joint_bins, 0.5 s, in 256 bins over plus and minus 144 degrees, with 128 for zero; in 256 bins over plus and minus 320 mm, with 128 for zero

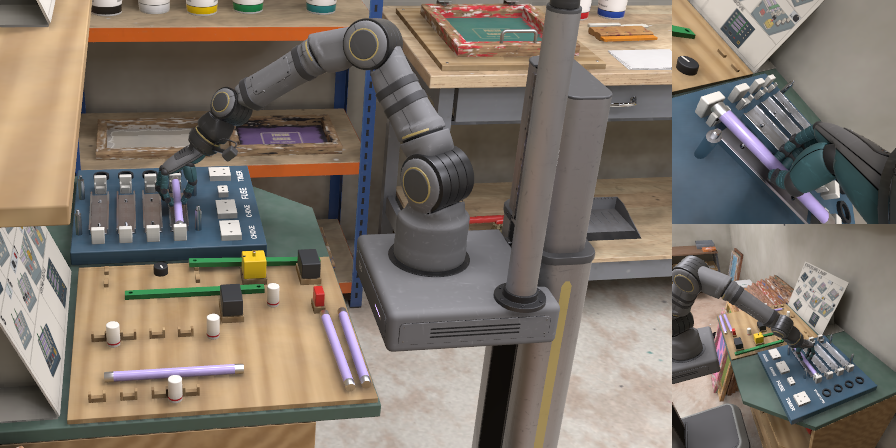R joints 59 33 27 98 21 24 -57, 505 -246 58, 0 0 -100, 100 0 0, 11, tips 13 29 104, 18 52 105, 3 53 105. Torso joints 524. Base. Camera 562 1597 969, -18 -87 -46, -98 17 5

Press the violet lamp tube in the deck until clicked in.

127 124 129 129 128 131 129 51 127 120 131 128 134 130 128 132 129 128 128 128 128
